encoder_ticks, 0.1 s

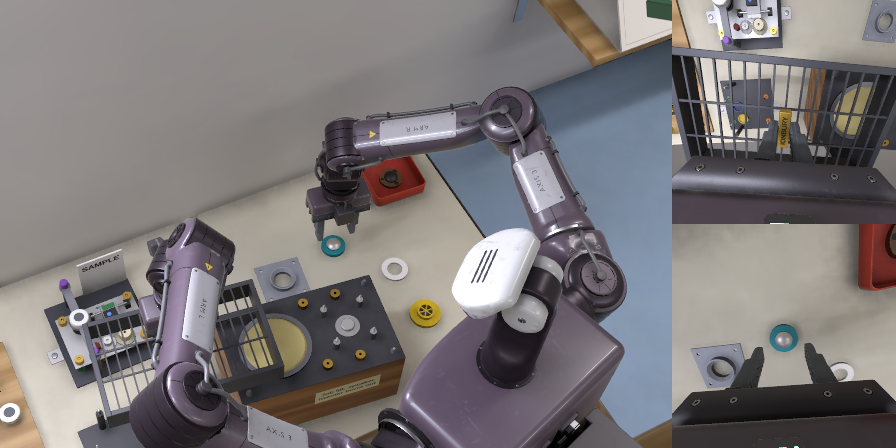R joints 103 29 -126 79 -63 16 -14, 563 -210 60, 0 0 -100, -43 -90 0, 52. L joints 139 36 -134 105 -69 33 -54, 486 216 245, 0 0 -100, -41 -91 0, 14. Torso joints 818. Base. Camera -234 713 1802, 38 -44 -82, -69 -72 7
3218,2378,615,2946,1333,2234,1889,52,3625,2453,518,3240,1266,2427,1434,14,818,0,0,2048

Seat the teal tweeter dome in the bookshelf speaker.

3214,2374,611,2945,1341,2232,1870,52,3627,2453,519,3241,1264,2428,1434,0,818,0,0,2048
